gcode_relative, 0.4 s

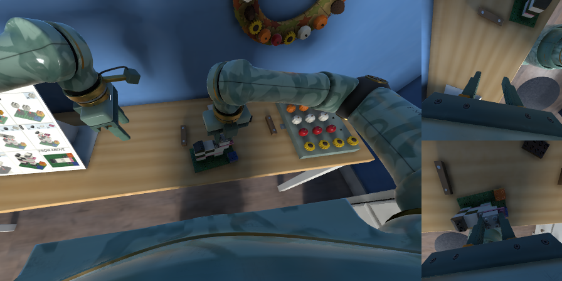R 389 -78 118, 0 0 -100, 15 -99 0, 30. L 421 195 181, 0 0 -100, -99 -16 0, 47. Base. Camera 166 -8 529, 47 -6 -88, -13 -99 0

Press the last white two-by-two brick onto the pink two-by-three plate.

T1 G91 G1 X0.0 Y0.0 Z2.0 A0.0 B0.0 C0.0 S0.3
